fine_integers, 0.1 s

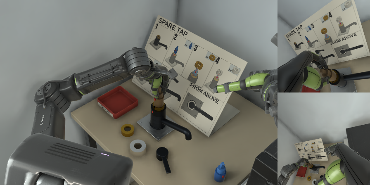R 456 64 492, -17 82 -55, 97 5 -22, 96, tips 15 -12 123, 21 106 124, 4 106 125, -13 107 122, -28 104 102. L 507 414 169, 2 -4 -100, -87 -50 0, 18, tips 15 -30 124, 24 -62 125, 7 -63 125, -10 -40 62, -21 -39 56. Base. Camera -17 -296 983, 39 62 -68, 84 -54 -1
45616,6446,49234,-16168,-15173,-6289,9600,1494,-1203,12306,2111,10564,12424,394,10633,12532,-1255,10668,12163,-2815,10436,10223,50748,41420,16901,26967,-15610,636,1752,1512,-3004,12382,2409,-6231,12520,654,-6282,12470,-971,-3989,6171,-2078,-3948,5566,0,0,0

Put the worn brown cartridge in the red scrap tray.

45618,6442,49233,-16165,-15165,-6289,9600,1492,-1200,12307,2112,10562,12425,393,10631,12533,-1256,10666,12164,-2816,10434,10224,50748,41350,18050,26967,-15606,627,258,1610,-4294,12035,2288,-5648,12353,623,-5591,12212,-971,-3989,5871,-2078,-3948,5366,-19,-8,-1
